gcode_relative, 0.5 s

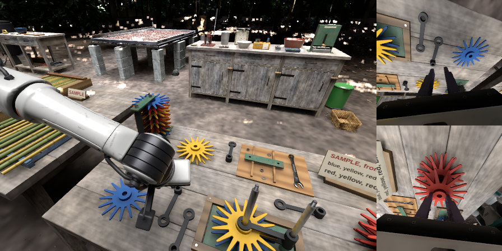R 520 -385 91, 0 50 -87, -100 0 0, 39. L 429 204 121, 46 20 -87, -39 92 0, 30. Base. Camera 153 31 529, 78 30 -55, 35 -94 0

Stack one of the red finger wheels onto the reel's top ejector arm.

T1 G91 G1 X-21.3 Y85.0 Z89.1 A-0.3 B-0.4 C12.0 S29.8
